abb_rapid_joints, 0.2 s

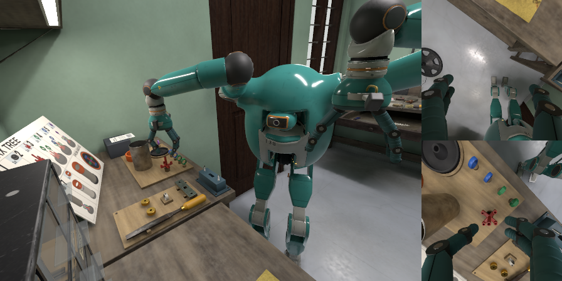R joints 137 3 114 120 76 80 -15, 388 -410 101, 0 1 -100, -25 97 1, 45, tips 0 -32 145, 12 30 147, -12 30 147. L joints 127 67 -77 100 -68 98 -27, 481 160 216, 0 0 -100, 0 -100 0, 126, tips 0 75 145, 12 -74 147, -12 -74 147. Torso joints 412. Base. Camera 938 59 415, -83 -41 -38, -41 91 -8
T_ROB_R: MoveAbsJ [136.7,3.3,113.8,119.7,75.9,80.3,-15.3], vmax, fine, tool0;
T_ROB_R: g_MoveTo 44.7;
T_ROB_R: Set_thumb [0.0,-31.6,145.5];
T_ROB_R: Set_index [11.5,30.2,146.7];
T_ROB_R: Set_middle [-11.5,30.2,146.7];
T_ROB_L: MoveAbsJ [126.6,66.9,-77.1,100.0,-67.8,97.5,-27.2], vmax, fine, tool0;
T_ROB_L: g_MoveTo 126.1;
T_ROB_L: Set_thumb [0.0,75.1,145.4];
T_ROB_L: Set_index [11.5,-74.0,146.6];
T_ROB_L: Set_middle [-11.5,-74.0,146.6];
Set_torso [411.9];
Set_base [0.0,0.0,0.0];

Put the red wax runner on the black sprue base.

T_ROB_R: MoveAbsJ [135.3,2.6,115.1,120.0,77.9,79.1,-15.8], vmax, fine, tool0;
T_ROB_R: g_MoveTo 28.5;
T_ROB_R: Set_thumb [0.0,-21.6,145.4];
T_ROB_R: Set_index [11.5,19.7,146.7];
T_ROB_R: Set_middle [-11.5,19.7,146.7];
T_ROB_L: MoveAbsJ [126.5,66.9,-77.1,100.0,-67.9,97.5,-27.2], vmax, fine, tool0;
Set_base [-0.2,0.0,0.0];
